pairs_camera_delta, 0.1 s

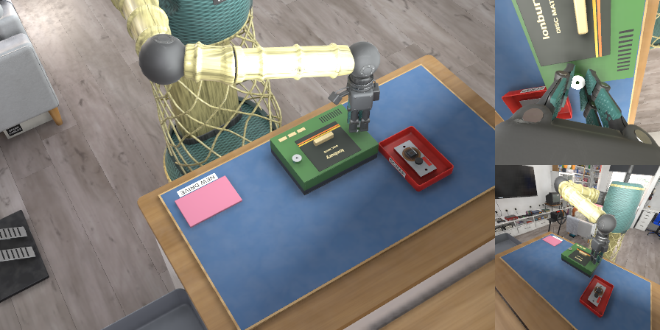R 301 -118 1729, 9 61 79, -5 -79 61, 21. Camera 1429, -9 -61 -79

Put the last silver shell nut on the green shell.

position x=+1 y=+4 z=+7 rotation rx=-0.1 ry=+0.0 rz=+0.0 grip=-6
